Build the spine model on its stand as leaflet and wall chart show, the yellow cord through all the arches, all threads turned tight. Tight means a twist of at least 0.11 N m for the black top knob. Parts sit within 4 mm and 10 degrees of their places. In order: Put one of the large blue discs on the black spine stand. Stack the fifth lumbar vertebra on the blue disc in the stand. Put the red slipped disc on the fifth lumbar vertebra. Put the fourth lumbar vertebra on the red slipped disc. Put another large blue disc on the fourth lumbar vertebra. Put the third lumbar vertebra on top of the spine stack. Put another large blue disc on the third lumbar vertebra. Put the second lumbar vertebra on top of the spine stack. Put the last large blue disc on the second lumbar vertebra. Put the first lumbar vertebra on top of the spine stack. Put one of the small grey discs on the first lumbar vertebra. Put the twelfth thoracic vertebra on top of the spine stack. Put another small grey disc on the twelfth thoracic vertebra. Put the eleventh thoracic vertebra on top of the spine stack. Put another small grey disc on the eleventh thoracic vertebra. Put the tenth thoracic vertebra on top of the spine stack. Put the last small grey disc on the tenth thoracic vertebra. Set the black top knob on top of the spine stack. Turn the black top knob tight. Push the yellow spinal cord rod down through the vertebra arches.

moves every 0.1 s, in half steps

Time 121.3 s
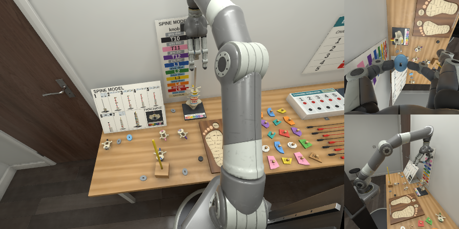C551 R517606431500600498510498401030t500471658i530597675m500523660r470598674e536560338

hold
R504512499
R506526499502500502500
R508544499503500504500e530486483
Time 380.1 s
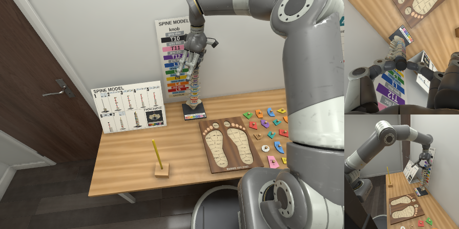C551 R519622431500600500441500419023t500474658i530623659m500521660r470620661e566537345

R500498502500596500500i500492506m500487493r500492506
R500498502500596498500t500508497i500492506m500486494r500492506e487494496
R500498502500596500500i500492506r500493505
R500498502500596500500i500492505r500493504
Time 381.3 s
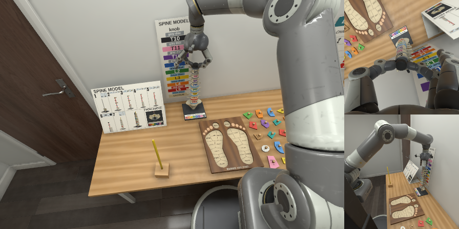C551 R519622431500600500408500540022t500475657i530597675m500520660r470599675e561535343

R502498502500490500500t500499500m500501500
R502500502500490500500t500498500m500502500
R500500500500480500500t500497500m500503500
R500500498500466500500t500495500m500504499
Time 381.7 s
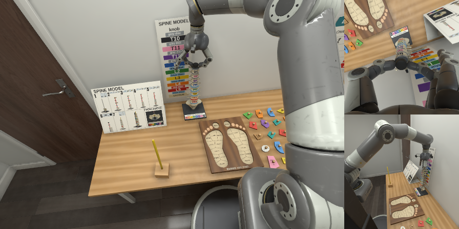C551 R519622431500600500405500531027t500473658i530599675m500523660r470601675e561535344

R500500498500440500500t500495500i500513492m500506499r500510494
R500500498500416500500t500497500i500519488m500505500r500512493
R500500498500406500500i500520487r500518487
R502500500500404498500i500514490e517510507
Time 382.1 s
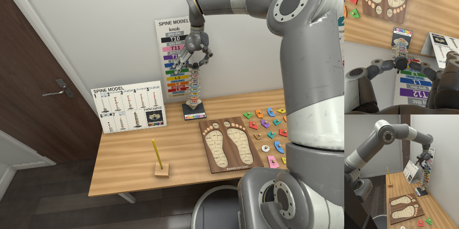C551 R520622431500600500406500466036t500469657i530618663m500528660r470613666e564535344

R500500498500404500500i500508493r500510492
R500500500500404500500i500504496r500508493
R500500498500404500500i500504497r500509492
R500500498500408500500i500503497r500505496
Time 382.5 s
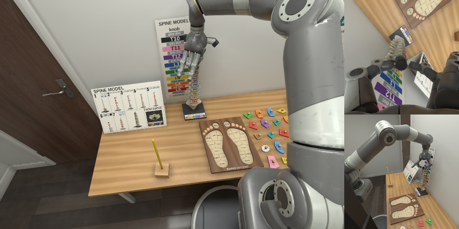C551 R520622431500600500454500411037t500469657i530622659m500529660r470620661e567537345

R502500500500426500500i500504496r500505496
R502500502500446500500r500504496
R500500500500472500500
R498500498500492500500r500503497
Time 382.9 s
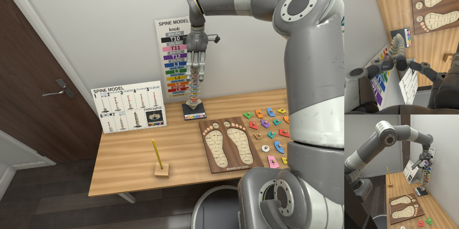C551 R520622431500600500486500401037t500469657i530624657m500529660r470621660e568538346

Rr500503497
hold
Rt500504500m500496500
R500500500500504500500t500505500m500495500
R500500500500506500500m500495500e504504501
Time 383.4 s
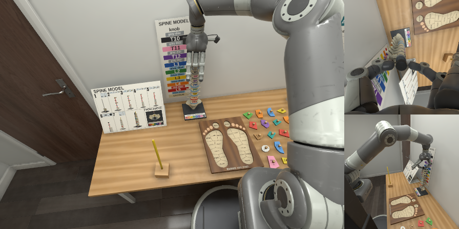C551 R520622431500600500485500401031t500471657i530625657m500526660r470621660e568538346

R500498500500508500500t500503500m500495500e504504501
R502500500500510500500t500503500m500495500
R500500500500518500500m500495500
R500500500500532500500t500500501m500500499
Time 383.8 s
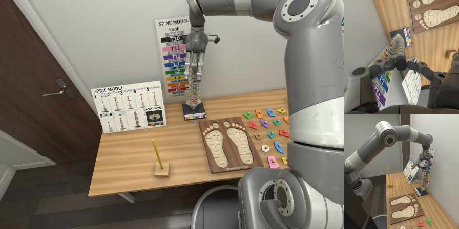C551 R520622431500600500476500403024t500474658i530625657m500522661r470621661e568538346

R500500500500560500500t500501499i500498502m500495497r500503497
R498500500500584500500t500505497i500494505m500489494r500499501
R498500502500594500500t500508495i500493506m500485493r500495504
R500498502500596500500i500492506r500493506e490496498
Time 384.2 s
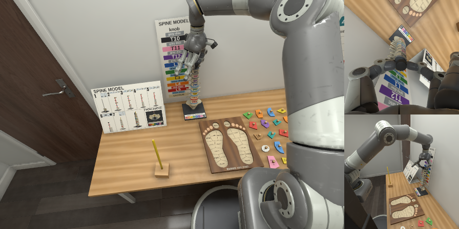C551 R519622431500600500427500432022t500475657i530620661m500520659r470619662e565537345

R500498502500596500500t500508496i500492506m500486494r500492506
R500498502500596500500i500492506r500493505
R500498502500596500500t500508497i500492505
R501498504500592500500i500492505r500499501e490496498
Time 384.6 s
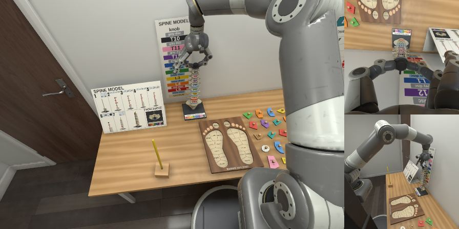C551 R519622431500600500400500499022t500475657i530611668m500520659r470607671e562535344

R503498504500576500500i500492505
R502498502500554500500t500508496i500492505
R502498502500528500500i500492505
Ri500493504
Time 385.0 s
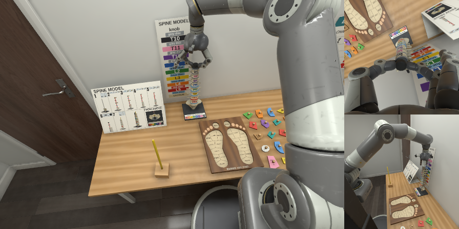C551 R519622431500600500409500541022t500475657i530601674m500520659r470608670e561535343

R502498502500500500500
hold
R500500500500500500500
hold
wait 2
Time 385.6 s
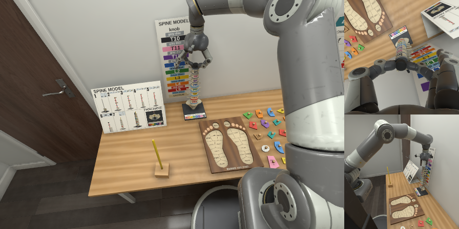C551 R519622431500600500409499541022t500475657i530597676m500520659r470608670e561534343

R500500500
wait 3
Rm500487494r500499500
R500498502500496500500t500504499m500494498
R502498502500492498500t500499500m500499500r500501500
R502498502500492498500t500498500m500501500r500501500
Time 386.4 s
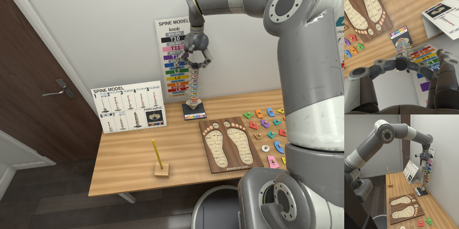C551 R519622431500600500408500538023t500474658i530597676m500521660r470607670e561534343

R502500502500490500500t500497499m500502499
R502500500500482500500t500496500m500504499
R500500498498468500500t500495500i500509495m500507500r500505496
R498500498498440500500t500497500i500516490m500507500r500508494
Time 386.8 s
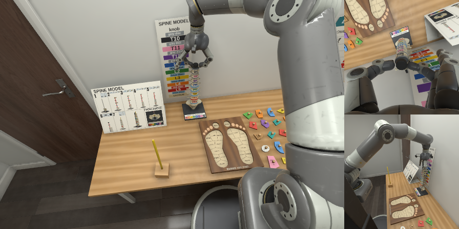C551 R520622431500600500403500524031t500471658i530598675m500525660r470609670e561535344

R500500500500416500500i500516490m500504500r500509494
R502500498500406500500i500516489m500501500r500511491
R500500498500404500500i500513490r500509493e517508506
R500500498500404500500t500500501i500510492r500505496
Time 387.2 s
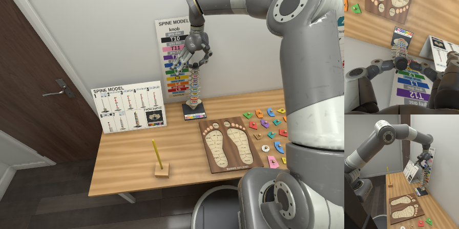C551 R520622431500600500410500457037t500469657i530618662m500529660r470619662e564536345

R502500500500404500500r500505496
R502500500500404500500
R500500498500408500500
R500500498500424500500i500501499r500501499e513506504
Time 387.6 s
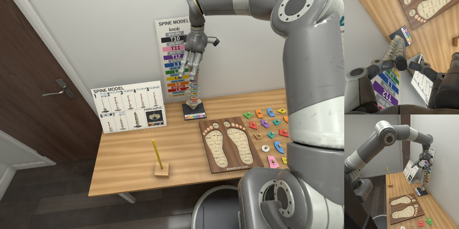C551 R520622431500600500462500408037t500469658i530624658m500529660r470624658e567537345

R500500500500446500500r500501499
R500500500500472500500
hold
hold
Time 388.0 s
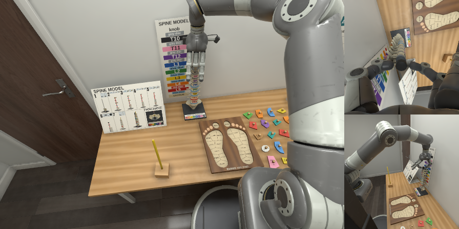C551 R520622431500600500487500401037t500469658i530624657m500529660r470625657e568538346

hold
R502500500500504500500t500504500m500496501
R500500500500508500500t500505500
R500498500500508500500t500505500m500495500
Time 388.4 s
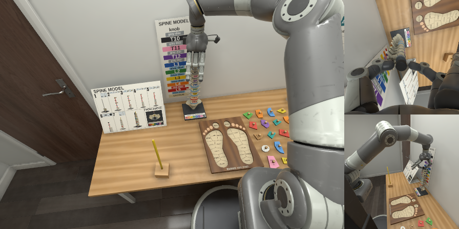C551 R520622431500600500484500401033t500470658i530625657m500527660r470625657e568538346

R500498500500506500500t500504500m500495500
R500500500500506500500m500495500
R500500500500506500500t500503500m500495500
R500500500500510500500t500500499m500496498r500499501
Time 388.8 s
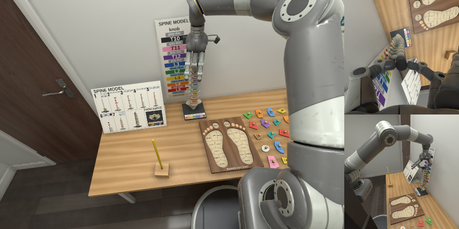C551 R520622431500600500479500402024t500475658i530625657m500522661r470625657e568538346

R500500500500516500500t500504496i500494505m500490494r500495504
R500502500500526500500t500509494i500493506m500483490r500493506
R500500500500532500500i500492506m500482490r500493506
R500498502500526500500t500511495i500492506m500482491r500492506
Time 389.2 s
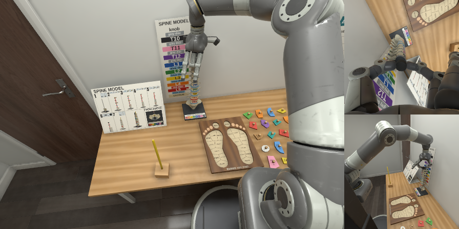C551 R520622431500600500461500408021t500476656i530618662m500520659r470619662e567537345

R500498502500516500500t500510496i500492506r500492506
R500498502500512500500i500492505r500492506
R500498500500512500500t500510496i500492505m500482491r500492505
R500498500502512500500i500492505r500492505
